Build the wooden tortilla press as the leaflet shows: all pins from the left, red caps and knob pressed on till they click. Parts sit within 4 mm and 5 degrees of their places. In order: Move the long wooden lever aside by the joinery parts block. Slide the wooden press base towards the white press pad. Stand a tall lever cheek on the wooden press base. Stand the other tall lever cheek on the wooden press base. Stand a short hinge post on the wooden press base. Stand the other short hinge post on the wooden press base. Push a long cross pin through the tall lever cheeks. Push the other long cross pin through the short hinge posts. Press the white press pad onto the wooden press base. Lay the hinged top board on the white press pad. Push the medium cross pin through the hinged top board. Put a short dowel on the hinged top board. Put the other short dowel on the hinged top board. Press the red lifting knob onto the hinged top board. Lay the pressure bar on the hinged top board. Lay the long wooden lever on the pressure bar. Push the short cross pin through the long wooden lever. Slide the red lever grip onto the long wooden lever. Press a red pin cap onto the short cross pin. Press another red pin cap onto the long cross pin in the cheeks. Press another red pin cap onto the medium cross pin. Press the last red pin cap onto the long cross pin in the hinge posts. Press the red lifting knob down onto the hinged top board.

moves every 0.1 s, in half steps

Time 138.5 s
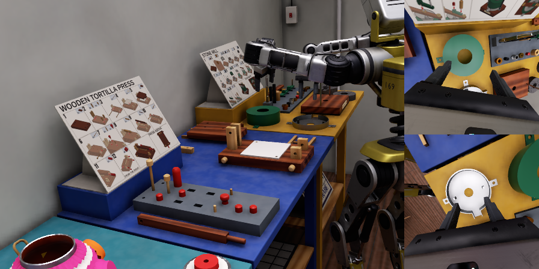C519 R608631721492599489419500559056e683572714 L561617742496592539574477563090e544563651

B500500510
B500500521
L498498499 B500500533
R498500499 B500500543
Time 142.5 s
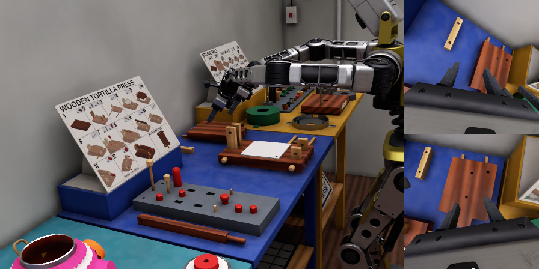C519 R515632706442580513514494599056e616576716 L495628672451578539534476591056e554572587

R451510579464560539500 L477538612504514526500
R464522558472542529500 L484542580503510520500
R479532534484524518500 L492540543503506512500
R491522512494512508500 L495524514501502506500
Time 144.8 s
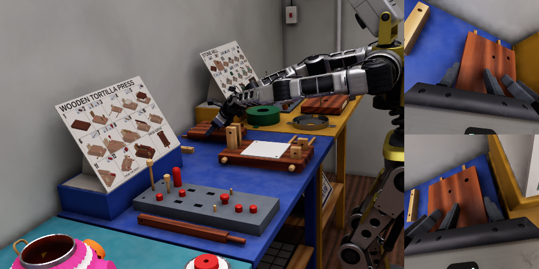C519 R506650718430569519545521587056e614591709 L493650692444569545544479587056e563591610

R490500482 L511500520
R488500474 L514500525
R486498468 L518500531
R486498466 L519500530
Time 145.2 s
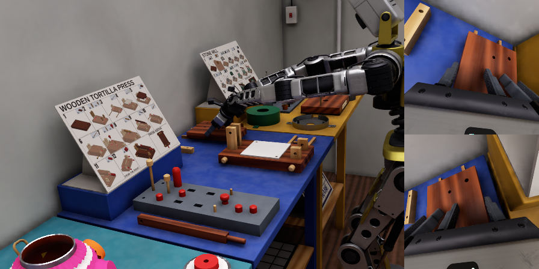C519 R505650718432570522547519586059e612592707 L492650693442570542542482589060e566592614

R488498466495494503507 L521500528506506499500
L521500528506506499506
L521498528507506496500
hold
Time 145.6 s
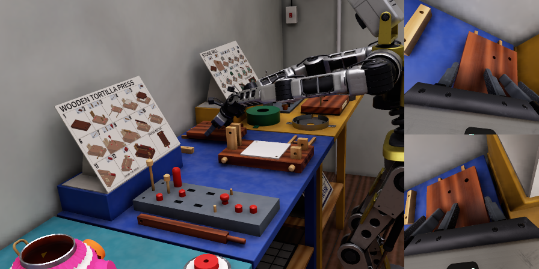C519 R505650718432570523547518586060e612592706 L492650693441570541542483589059e566592614

hold
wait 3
R490486467 L521486528
R490474467 L521474528e494478499
R488462468 L521464528
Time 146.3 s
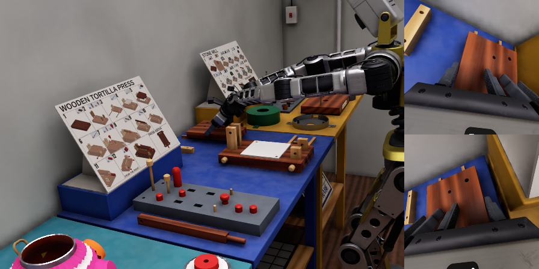C519 R505649718432570523547518586060e612591707 L492649693442570541542483589059e565590614

R490460465495494505500 L523462527
R490472465 L521474526
L521486528
hold
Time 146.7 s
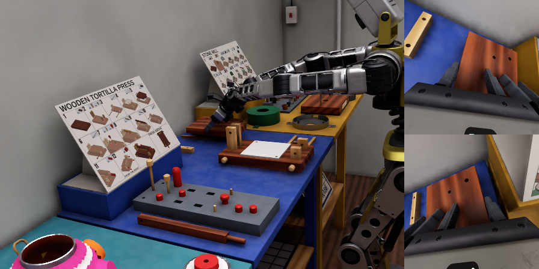C519 R505645718432570523548518586060e613588708 L492645693442570541542483589059e564587613

hold
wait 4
R497480453e499478506 L528480516508508498500
R509466440 L540466503
R519452426495496503500 L549452489508510498500
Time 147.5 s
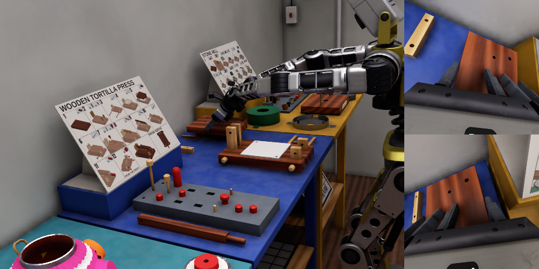C519 R507642716432570523548518586060e614584711 L494642690442570541542483589059e561584607

R528446417 L557446480
R529440413493496506500 L560442476509510496500
R531440413493496506500 L562440475509512496500
R531440413493496506500 L560438476509512496500e489454429
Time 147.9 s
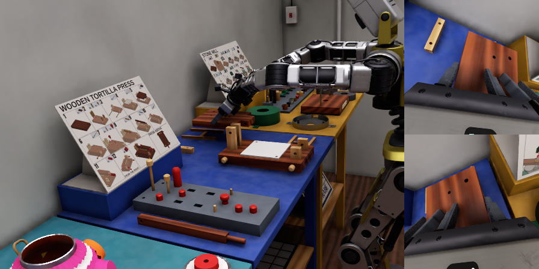C519 R514633706433569526550517585060e617575716 L501634681442570543544483588060e555573591

R531440413495496503500 L560438476509512496500e495454435
R531438413493496504500e503456495 L560440476509512496500e499458436
R531440413493496506500e503456493 L560440476510512498500
R531440415 L560440476510512498500
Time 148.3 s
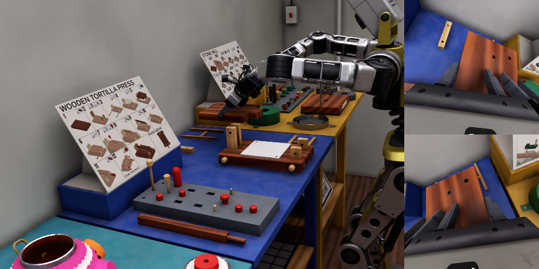C519 R523621693434570528553516583061e618566717 L510622669444570545547482587060e555564576

R529440415493494506500 L559440478
R524450427493494504500 L551450488509512496500
R514464439493494504500 L543462500
R501478452 L532476513
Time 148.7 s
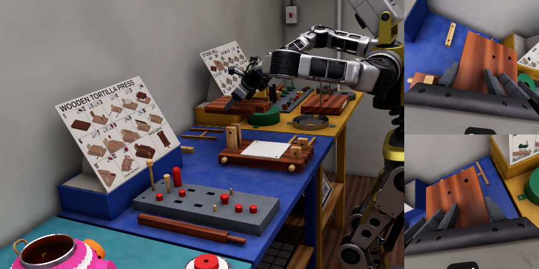C519 R530613684435570530555516582061e618560715 L516613660445570546548482586061e556559565

hold
hold
R493490469
B500500501
B500500511
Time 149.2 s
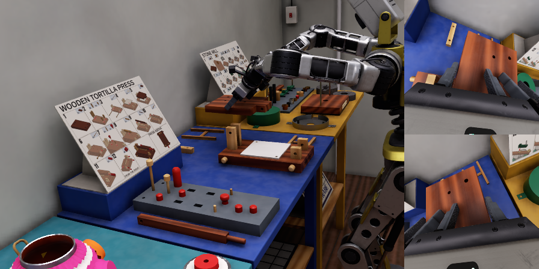C519 R530612684435570530555516582061e618560715 L516613659445570546548482586060e557559564

B500500527
R492492465 B500500539
B500500540
B500500527
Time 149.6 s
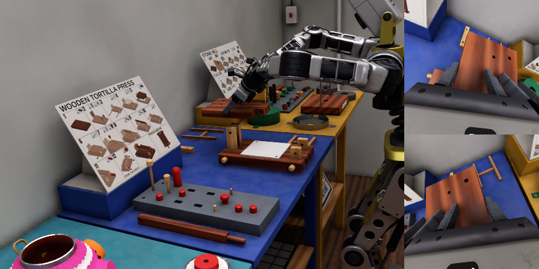C519 R525612670433570524547515587061e609560710 L513613645441570540539482590061e562559554

hold
hold
hold
R497490468
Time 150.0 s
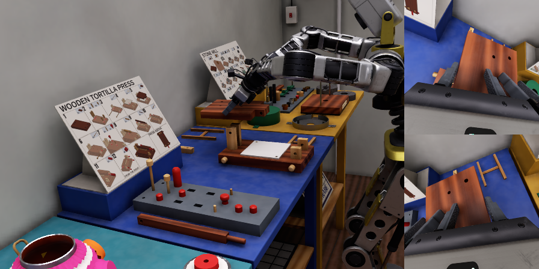C519 R524612668432570522545516588061e608560709 L513613642440570539538482591061e564559552

hold
hold
hold
R509490453493492506500 L535488516
R524490437493494506500 L549490499510512498500
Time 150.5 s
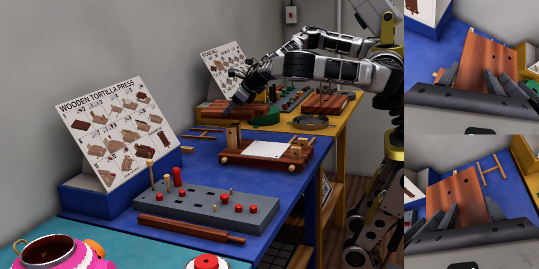C519 R525612667432570523545515588061e608560709 L514613641440570539538482591061e564559551

R542490416493494506500 L561488481
R552490406493496506500 L571488471512512497500
R556490405e487486462 L577490468512514497500
R556490405493496504500e488484458 L579490467
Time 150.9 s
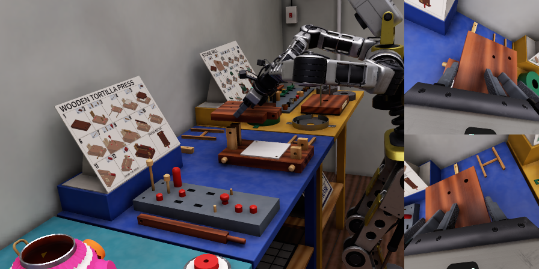C519 R536612655433569525548514587062e606558703 L524613630441570541540481590061e569561537

R557492402e485492452 L579492467510514498500
R557496402491496504500e484496448 L578496465512514497500
R554508407491496506500e485498444 L575504468512514497500
R546522415493496506490e483512444 L570522475512514497500
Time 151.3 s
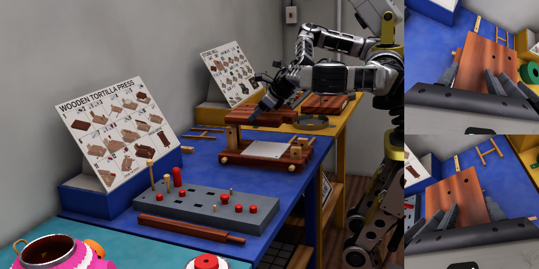C519 R549613641434569528551513585062e603556693 L536614617443570543543480588062e578565522

R528548434e482532459 L552546496512514497500
R510568455491494504497e484538469 L535564516512516497500
R497562468 L525558529
R493542471 L523536529
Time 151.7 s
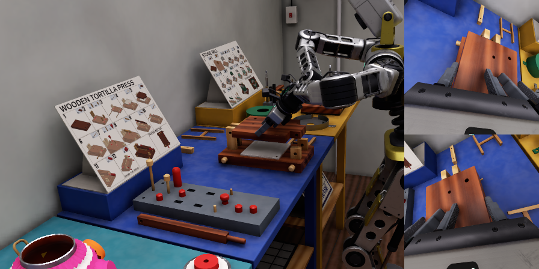C519 R553626637434569530552513584062e600562687 L540627612444569545545480587062e582572518

R493516471 L525514527
R493502471
L523492529
hold
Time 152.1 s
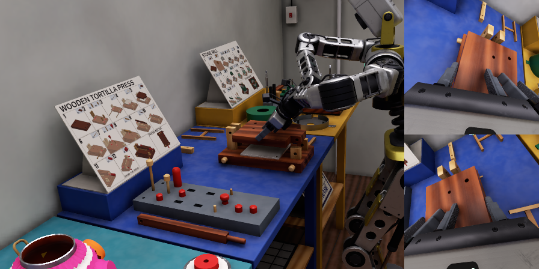C519 R554629636434569530552513584062e599564686 L540630612444569545545480587062e581573518

R492492473491492504504
hold
R492492473491492506490
hold
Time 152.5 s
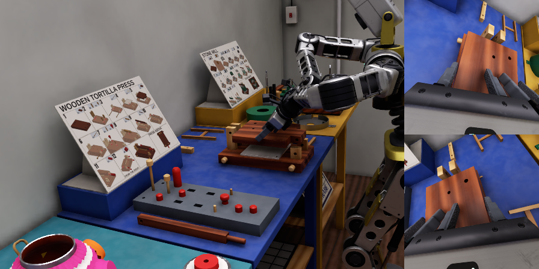C519 R554629637434569530552513584059e599564686 L540630612444569545545480587062e581573518

R491494471491492506497
hold
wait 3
R494492473491494504504
hold
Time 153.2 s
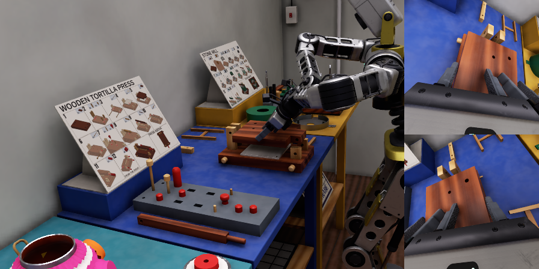C519 R554629636434569530552513584062e599564686 L540630612444569545545480587061e581573518

hold
R492492473491492506490
hold
R491494471491492504497
